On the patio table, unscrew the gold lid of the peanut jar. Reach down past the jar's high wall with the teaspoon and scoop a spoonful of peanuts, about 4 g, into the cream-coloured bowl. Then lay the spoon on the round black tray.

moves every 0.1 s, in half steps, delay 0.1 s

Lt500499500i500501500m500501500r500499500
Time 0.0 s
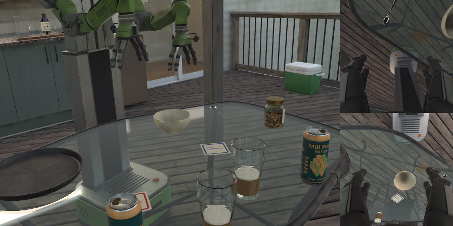C519 R464557579500600500562500578126t518426647i518574647m482574647r482426647e405523621 L517575637500600500438500421126t518574647i518426647m482426647r482574647e470528696

R504500499t500506500i500494500m500494500r500506500 L507498493497500495500t500495500i500505500m500505500r500495500
R513498494498504498500t500512500i500489500m500489500r500511500 L519498481494498489500
R524498490497506495500t500511500i500489500m500489500r500511500 L535498467491496480500t500495500i500505500m500505500r500495500
R532498487497508495500t500509499i500489499m500489499r500511499 L549500455486496474500t500497500i500504500m500504500r500496500
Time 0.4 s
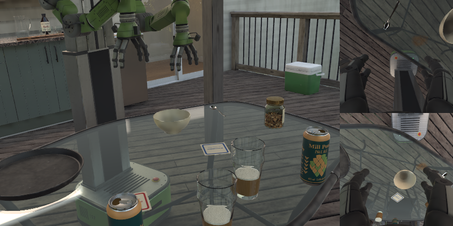C519 R467557578502600499564500577111t518437647i518564647m482564647r482436647e407524619 L521575633508600496439502421121t518569647i518431647m482431647r482569647e471530695

R541498482495510495500t500506500i500489500m500489500r500511500 L557500448483496469500t500497500i500505500m500505500r500495500
R548498477495512495500t500505500i500496500m500496500r500504500 L559500444481494467500t500497500
R554496476495512493500t500506500i500496500m500496500r500504500 L561498443481494465500t500499500i500501500m500501500r500499500
R556494476495512493500t500500501i500492501m500492501r500508501 L563498443479494464500t500494502i500510502m500510502r500490502
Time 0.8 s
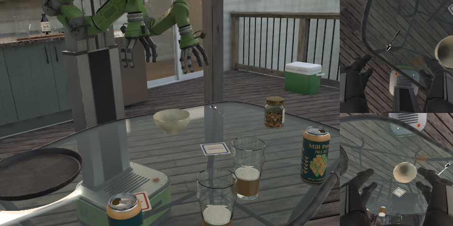C519 R477557573505600495570500571095t518444647i518555647m482555647r482445647e415527614 L535575620531594485443506418113t518565647i518436647m482436647r482564647e474536691

R554494476495512495500t500512501i500473499m500473499r500527499e542504476 L561500443479496466500t500499500i500500499m500500499r500500499e503518496
R554494478495512495500t500501500i500499500m500499500r500501500e522496487 L559500442479496466500t500496501i500507501m500507501r500493501e508522487
R556492478495514495500t500507500i500495500m500495500r500505500e542496478 L561500443479496464500t500502499i500495499m500495499r500505499e503516492
R556490478497514495500t500496499i500514500m500514500r500486500 L561500443479496464500
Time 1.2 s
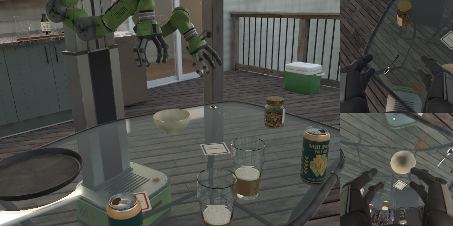C519 R490556568507599491577501564079t518449647i518545647m482545647r482455647e425526609 L549575607554580474448507415105t518562648i518441648m482441648r482559648e476540688

R556488476497512495500 L562498441477496466500
R554490478498512498500i500508499m500508499r500492499e546482479 L562500441477496466500
R556488478498512498500 L561502443477496466500
R556486478498512498500 L561502445477498466500
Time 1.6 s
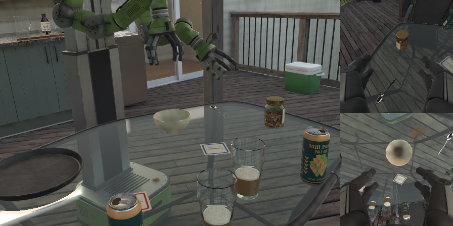C519 R502554562507599489582500557090t518447647i518553647m482553647r482447647e436523603 L564574594572560465453505412112t518564647i518436647m482436647r482564647e479544682

R554486480498512498500e548478479 L563502445479498466500e510510485
R551486482498512498500 L565502443479498466500
R545486485498512498500 L561502443479498466500
R541488486500510498500 L559502446479498468500
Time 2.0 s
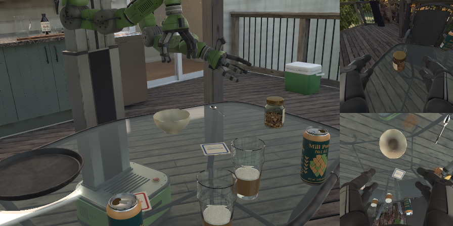C519 R514551558506599488587500549090t518447647i518553647m482553647r482447647e446519599 L578574581584535459455503411112t518564647i518436647m482436647r482564647e485546673

R532490489500508500500 L549502455482500473500
R522492491 L538500465485500479500
R511494496498502498500 L521500481492500489500
R502496500
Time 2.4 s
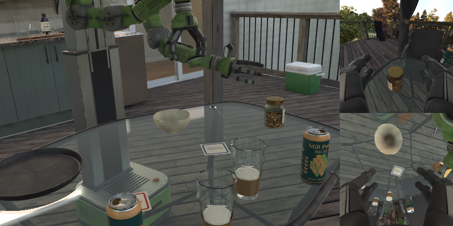C519 R520550556506599488589500545090t518447647i518553647m482553647r482447647e452517596 L587574573588518457456500410112t518564647i518436647m482436647r482564647e491546664

hold
hold
hold
hold
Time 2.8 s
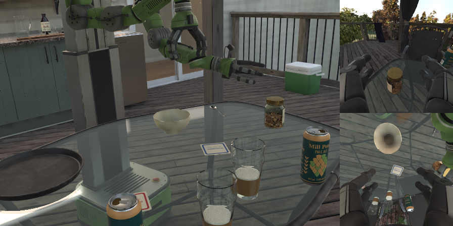C519 R519550556507599487589500545090t518447647i518553647m482553647r482447647e452517596 L587574573588518457456500410112t518564647i518436647m482436647r482564647e491546664

L500500500
R498506502 L498506500e502512498
R498518502e502518498 L498516502e502524498
R498532502e502530498 L498530502e502536498
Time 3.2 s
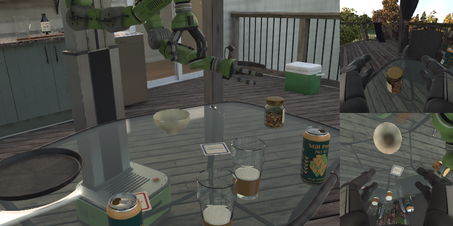C519 R519552556506599487589500545090t518447647i518553647m482553647r482447647e452519596 L587576573588518457456500410112t518564647i518436647m482436647r482564647e491549664

R500542502e502542498 L500542502e502544498
R500552502e502552498 L500554502e502552498
R500558502e502556498 L500558502e503550496
R498554502e502554498 L498552502e503546496
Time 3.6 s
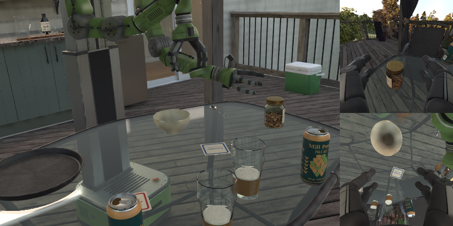C519 R520563556506599487589500545090t518447647i518553647m482553647r482447647e451530596 L587587573588518457456500410112t518564647i518436647m482436647r482564647e491559664

R496546501e502546498 L498546502e502544498
R498542502e502544498 L498542502e502544498
R498540502e504544499 L498540502e502544498
R498540502e505544497 L498542502e502544498
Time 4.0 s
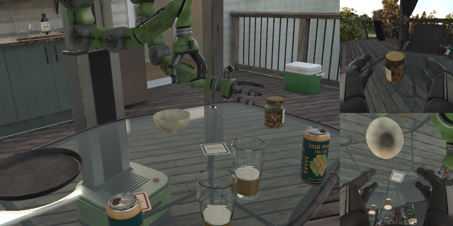C519 R519573556506599487589500545090t518447647i518553647m482553647r482447647e451540596 L587598573588518457456500410112t518564647i518436647m482436647r482564647e491569664

R500544502e502544498 L500544502e502544498
R500546502e502544498 L500546502e502544498
R498544502e502544498 L500544502e502544498
R498536500e505542497 L498536500e500544498
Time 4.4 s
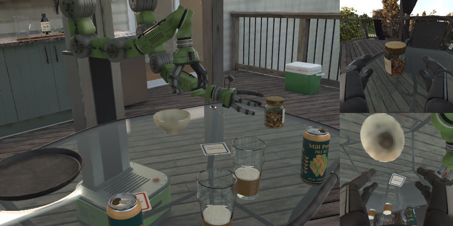C519 R519583556506599487589500545090t518447647i518553647m482553647r482447647e451550596 L587608573588518457456500410112t518564647i518436647m482436647r482564647e491579664

R498526500e505534497 L498526500e500540500
R498514502 L498514502e500524500
hold
hold
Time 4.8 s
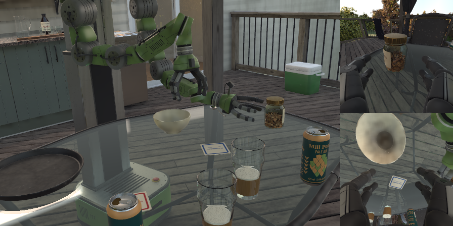C519 R519587556507599487589500545090t518447647i518553647m482553647r482447647e452554596 L587612573588518457456500410112t518564647i518436647m482436647r482564647e491584664

hold
hold
hold
L515504496498502498500t500494500i500505500m500505500r500495500
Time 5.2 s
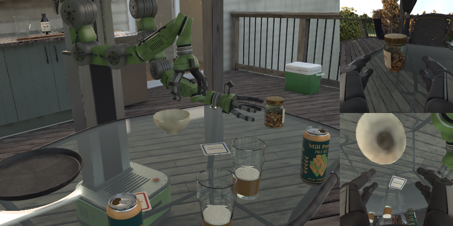C519 R519587556506599487589500545090t518447647i518553647m482553647r482447647e452554596 L587612573588518457456500410112t518564647i518436647m482436647r482564647e491584664

L529506492t500491500i500510500m500510500r500490500
L538508490t500489500i500511500m500511500r500489500
L543508486t500493501i500511502m500511502r500489502
L541508484t500504500i500501500m500501500r500499500
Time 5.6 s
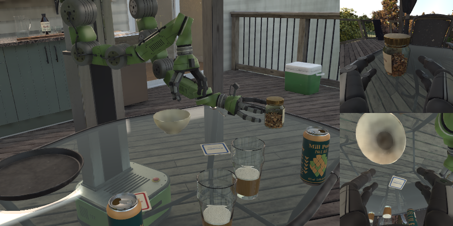C519 R519587556506599487589500545090t518447647i518553647m482553647r482447647e452554596 L595614570588516456455500411090t518553647i518447647m482447647r482553647e496581659

L537506483t500503499i500501499m500501499r500499499
L533506485t500500499
L526504488t500495499
L515500494t500485500i500519499m500519499r500481499
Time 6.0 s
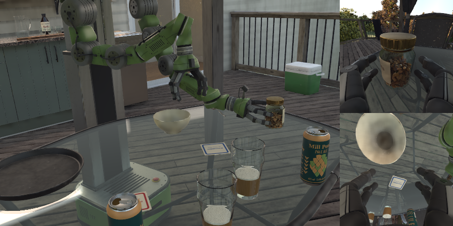C519 R519587556506599487589500545090t518447647i518553647m482553647r482447647e451554596 L602615567588516456455500411090t518554646i518448646m482448646r482552646e504575652

L504498499t500498500i500500501m500500501r500500501
Li500497500m500497500r500503500
Lt500503500i500499500m500501500r500500501
Lt500497500i500499499m500499499r500501499
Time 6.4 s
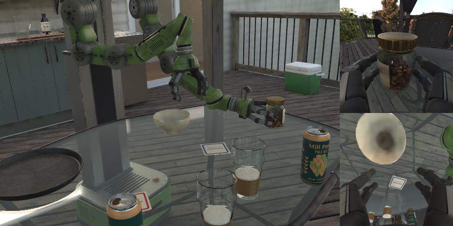C519 R519587556507599487589500545090t518447647i518553647m482553647r482447647e451554596 L603615566588517456455500411084t518551647i518451647m482451647r482549647e505574651

Lt500494500i500499500m500499500r500501500
Lt500494500
Lr500502500
hold
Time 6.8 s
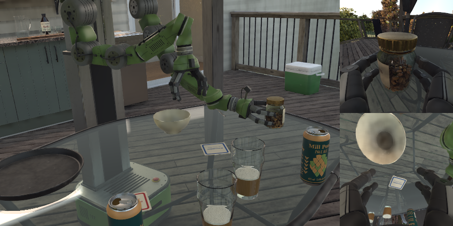C519 R519587556506599487589500545090t518447647i518553647m482553647r482447647e451554596 L603615566588517456455500411078t518545647i518451647m482451647r482550647e505574651

Lt500501500i500502500m500502500r500499500
Lt500492499i500516499m500516499r500485499
Lt500479497i500534495m500534495r500466495
Lt500466492i500548486m500548486r500451486
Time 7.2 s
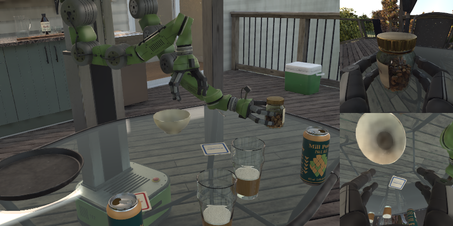C519 R519587556506599487589500545090t518447647i518553647m482553647r482447647e451554596 L603615566588517456455500411068t518543646i518458646m482457647r482542646e505574651

Lt500464490i500547485m500548484r500454485
hold
R502498502500502500500 L497494504
R509494505502508500500 L497482504
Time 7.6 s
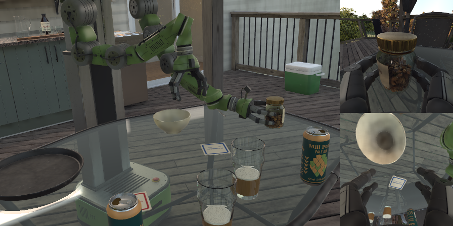C519 R520587556506599487589500545090t518447647i518553647m482553647r482447647e452554596 L603615566588517456455500411066t518541646i518459646m482458646r482541646e504574651

R519490511502514500500 L493466503
R532484517502522500500 L475464506
R541478521504530501500 L449472514
R547478523504534501500 L430484520
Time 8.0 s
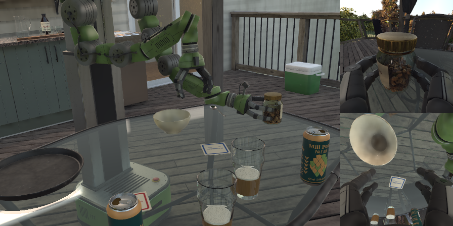C519 R526584559504599489595500530090t518447647i518553647m482553647r482447647e458550595 L598610568588517456455500411066t518541646i518459646m482458646r482541646e499579657

R549482526504536501500 L418490522
R547484525504536501500 L412496523
R547486525504536499500 L412496523
R544492527505536497500 L412496523
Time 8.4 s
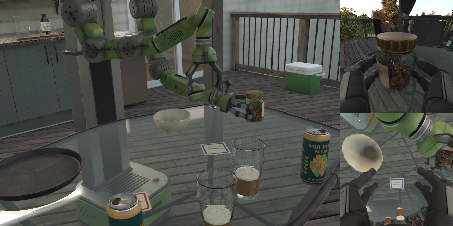C519 R537581564500600492600501503090t518447647i518553647m482553647r482447647e469545595 L579610573588517456455500411066t518541646i518459646m482458646r482541646e487585667

R544494527505536497500 L412496523
R542496529504536499500e536476502 L416496519e478510523
R540500528504536499500e534476503 L424498519e471512532
R540504530505536497500 L443506514e480512525
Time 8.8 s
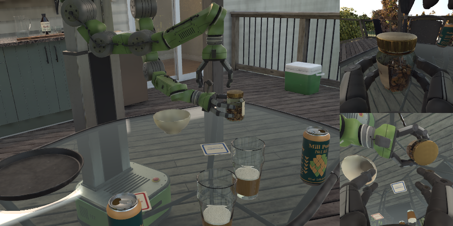C519 R547581570498600495597501475090t518447647i518553647m482553647r482447647e477540596 L562609577588517456455500411066t518541646i518459646m482458646r482541646e479588676

R540508528505536497500 L464518509
R538508528505534497500 L484520502
R534510528505530497500 L493526503
R525508522503524496500 L498514502
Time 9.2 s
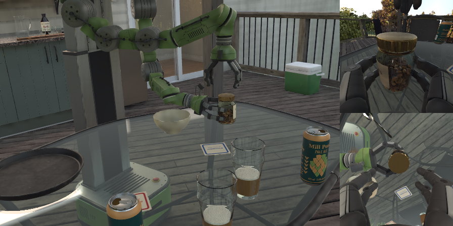C519 R556583576498600499588501452090t518447647i518553647m482553647r482447647e484538597 L557615578588517456455500411066t518541646i518459646m482458646r482541646e477590678

R516504515503518496500
R505500509
R499498504500502498500
hold
